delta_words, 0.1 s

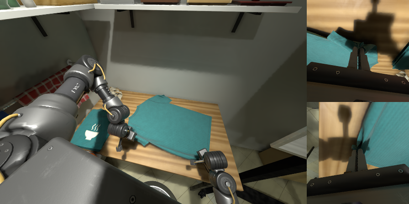R 304 719 186, 11 96 24, -36 -19 91, 3. L -147 648 307, 12 96 26, -92 0 40, 4. Base. Head 23 46. Camera 776, 0 72 70, 100 0 0

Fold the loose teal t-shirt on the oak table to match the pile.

R left 4 down 6 near 8 tipnear 1 ccw 9 tipright 3 close 3 L left 7 down 17 near 17 tipnear 1 open 2 B500500500 E499500
